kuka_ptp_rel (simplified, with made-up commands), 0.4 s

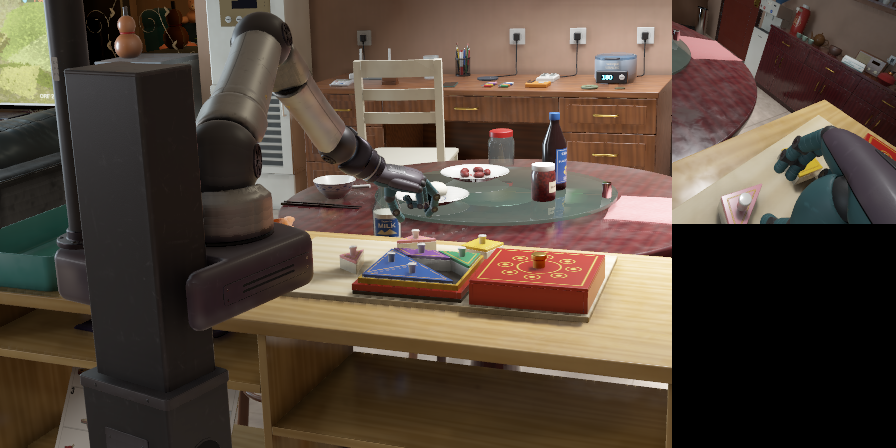R joints -28 67 -15 65 121 -36 -52, 762 131 103, 35 1 -94, 59 -77 22, 41, tips 16 19 125, 24 75 126, 7 75 125, -10 41 66, -21 39 59. Torso joints 759. Base. Camera -996 -1000 639, 77 58 -26, 59 -80 -5

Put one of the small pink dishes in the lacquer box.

PTP_REL {A1 0.28, A2 0.74, A3 0.74, A4 -1.80, A5 0.85, A6 -1.81, A7 -0.90}
